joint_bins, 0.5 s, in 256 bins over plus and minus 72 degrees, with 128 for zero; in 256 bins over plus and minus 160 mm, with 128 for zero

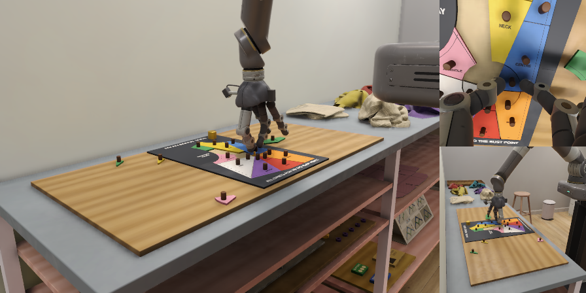R joints -20 53 -28 101 25 40 37, 612 -28 44, 1 -4 -100, 24 -97 4, 21, tips 0 -23 175, 30 114 166, 0 21 178, -30 117 164. Torso joints 808. Base. Camera -153 670 315, 77 -58 -26, -60 -80 -3

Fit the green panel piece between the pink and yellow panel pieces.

127 124 126 129 124 132 126 36 128 128 128 128 134 123 128 128 128 128 131 125 128 128 128 128
